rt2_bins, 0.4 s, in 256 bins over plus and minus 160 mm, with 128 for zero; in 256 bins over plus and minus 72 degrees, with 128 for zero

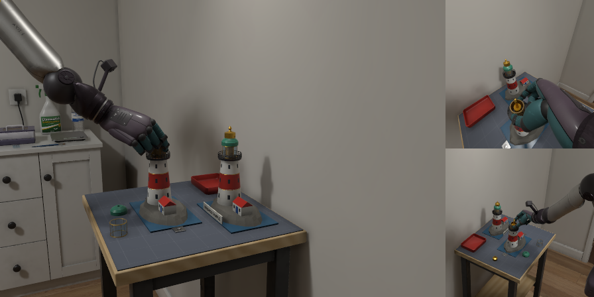R 610 37 154, 53 42 -73, 63 -78 0, 17, tips 15 25 124, 15 69 125, 6 43 68, -10 40 60, -21 39 55. Base. Camera 469 -854 346, 31 92 -22, 95 -32 1

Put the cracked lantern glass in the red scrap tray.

0 128 128 148 128 128 128 250 128 128 128 128 128 128 128 129 126 128 129 127 127 129 127 128 128 128
